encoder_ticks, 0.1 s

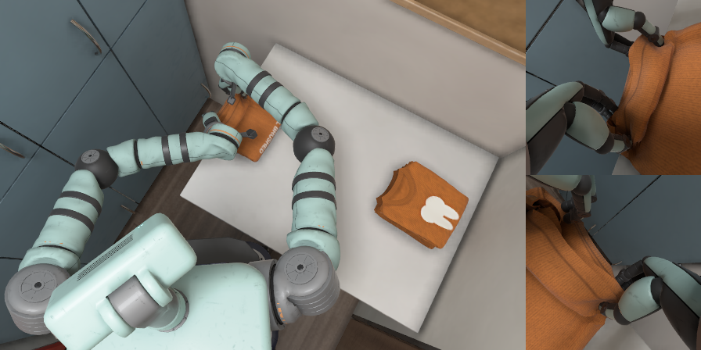R joints 73 27 -59 58 92 -93 8, 590 -130 19, -17 -49 -85, 46 72 -51, 8, tips 13 29 103, 18 49 104, 4 50 105. L joints 73 10 -74 81 71 -123 151, 490 -54 18, 0 0 -100, -90 -44 0, 34, tips 13 -16 105, 18 -63 105, 3 -63 105. Torso joints 234. Base. Camera 86 -157 1146, 23 -2 -97, -7 -100 0
2875,2360,1371,2704,3100,994,2141,8,13,29,103,18,49,104,4,50,105,2874,2158,1207,2972,2856,647,3766,34,13,-16,105,18,-63,105,3,-63,105,234,0,0,2048

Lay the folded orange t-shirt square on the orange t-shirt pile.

2860,2382,1386,2741,3095,1020,2131,0,13,33,102,17,46,104,4,49,104,2874,2157,1206,2970,2854,648,3766,34,14,-16,104,18,-63,105,4,-62,105,234,0,0,2048
